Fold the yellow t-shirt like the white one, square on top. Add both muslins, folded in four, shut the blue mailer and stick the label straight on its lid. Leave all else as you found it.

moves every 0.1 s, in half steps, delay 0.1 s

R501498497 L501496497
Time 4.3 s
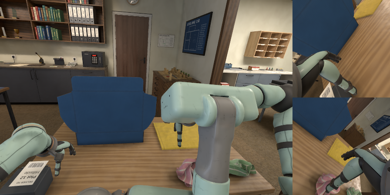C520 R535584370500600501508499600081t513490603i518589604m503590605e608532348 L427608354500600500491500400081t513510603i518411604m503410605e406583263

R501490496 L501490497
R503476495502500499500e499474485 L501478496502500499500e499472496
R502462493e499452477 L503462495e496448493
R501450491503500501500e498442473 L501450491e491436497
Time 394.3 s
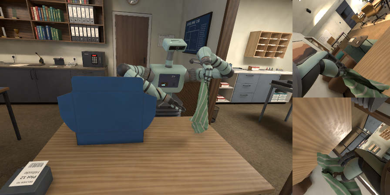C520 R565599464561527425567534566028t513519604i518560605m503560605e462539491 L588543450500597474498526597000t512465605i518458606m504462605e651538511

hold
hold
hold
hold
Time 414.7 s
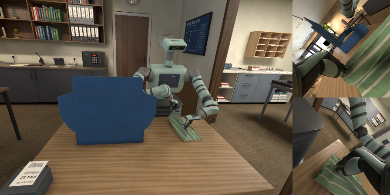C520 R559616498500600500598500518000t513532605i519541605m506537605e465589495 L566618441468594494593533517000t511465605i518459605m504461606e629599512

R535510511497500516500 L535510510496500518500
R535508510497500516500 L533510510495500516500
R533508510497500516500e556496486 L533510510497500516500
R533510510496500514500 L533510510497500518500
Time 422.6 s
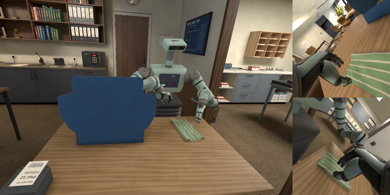C520 R540597490512599501598488515023t513521604i518557606m504557605e449585503 L593617464494599484533517593044t512489605i518432605m504432605e652611538

R464486493502504493500 L478512518506472498500
R466486492 L478512516506472500500
R466488492501502496500 L478512516506474500500
R466486492500502494500 L480510517506474498500
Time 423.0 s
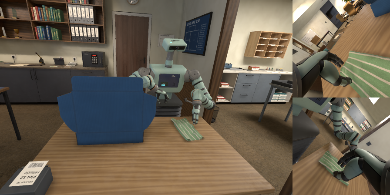C520 R533595487517599502598483513023t513521604i518557606m504557605e442584509 L588621468497599488513512598044t512489605i518432605m504432605e645616536

R466486492500502494500 L478510518506474498500
R466486492500502494500 L478510516508474497500
R466486492502504493500 L478512516508474497500
R466486492502504493500 L480512517506472498500
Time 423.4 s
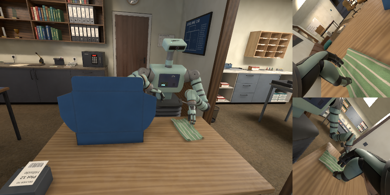C520 R525592485522598502597478512023t513521604i518557606m504557605e437584514 L584624471500600493493507600044t512489605i518432605m504432605e633621536

R469488496501502496500 L480512517506474500500
R480492498 L489518510
R494496500500500500500 L495524504500496500500
L501526502
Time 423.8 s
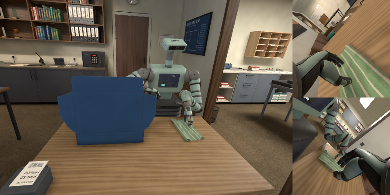C520 R518590484526597502596474509023t513521604i518557606m504557605e433583519 L580627474501600497477503597044t512489605i518432605m504432605e622625538

R505496503 L501526504
L499526504
L499524503
L501514502
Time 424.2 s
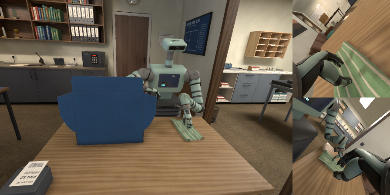C520 R519590483526597502596474509023t513521604i518557606m504557605e433583519 L579634474501600497476503597044t512489605i518432605m504432605e625625540

hold
hold
hold
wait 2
R505496503 L503496503
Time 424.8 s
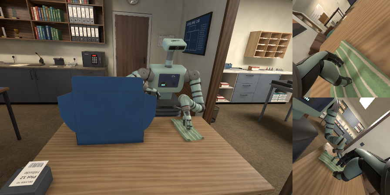C520 R518590483526597502596474510023t513521604i518557606m504557605e433583519 L579636474501600497477503597044t512489605i518432605m504432605e627625540

R507496502
L503498501
L503498501
hold
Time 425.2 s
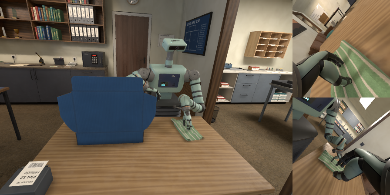C520 R519590483526597502596474510023t513521604i518557606m504557605e434583518 L579636474501600497477503597044t512489605i518432605m504432605e627625540

hold
L501498502
L501500502
L503502501
hold
L501500502
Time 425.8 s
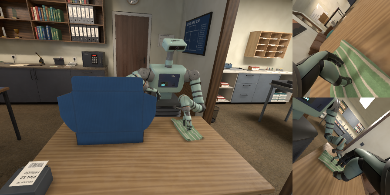C520 R519590483526597502596474510023t513521604i518557606m504557605e434583518 L580637474501600497477503597044t512489605i518432605m504432605e627625540

hold
L501500502
hold
L501500504
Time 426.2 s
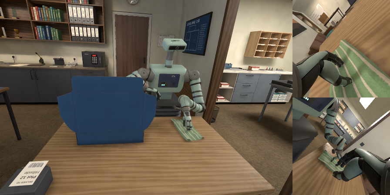C520 R519590483526597502596474510023t513521604i518557606m504557605e434583518 L579637474501600497477503597044t512489605i518432605m504432605e627625540

L501502502
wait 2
Lt501500500
L503502501500500500500
L503502501503498501500
hold
